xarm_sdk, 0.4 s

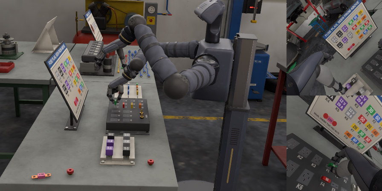R 514 71 886, 0 0 -100, 98 21 0, 4, tips 15 37 124, 24 56 126, 6 57 125, -10 43 56, -22 42 51. L 462 355 1146, 0 0 -100, -100 0 0, 96, tips 15 12 123, 21 -106 124, 4 -106 125, -13 -107 122, -28 -104 102. Base. Camera 102 1726 1554, 15 -93 -35, -98 -18 5
right.set_servo_cartesian([514.4, 71.4, 886.2, -179.9, 0.0, 102.4])
right.set_gripper_position(39)
right.move_thumb(15.3, 37.1, 124.4)
right.move_index(24.0, 56.5, 125.7)
right.move_middle(5.8, 56.7, 125.1)
right.move_ring(-10.0, 42.5, 55.9)
right.move_little(-21.8, 41.6, 50.8)
left.set_servo_cartesian([461.9, 355.1, 1146.0, 179.9, -0.1, -89.9])
left.set_gripper_position(850)
left.move_thumb(15.1, 12.0, 123.1)
left.move_index(21.1, -105.7, 124.2)
left.move_middle(4.0, -106.2, 125.3)
left.move_ring(-12.5, -106.9, 121.5)
left.move_little(-28.1, -104.4, 102.2)
base.move(0.0, 0.0, 0.0)

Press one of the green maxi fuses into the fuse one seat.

right.set_servo_cartesian([515.1, 71.8, 876.3, -179.9, 0.0, 102.0])
right.set_gripper_position(0)
right.move_thumb(17.1, 49.2, 120.4)
right.move_index(22.1, 48.5, 122.7)
right.move_middle(6.1, 51.4, 123.2)
right.move_ring(-10.0, 43.5, 55.9)
right.move_little(-21.4, 41.6, 50.7)
left.set_servo_cartesian([461.8, 355.1, 1146.2, 180.0, -0.1, -89.9])
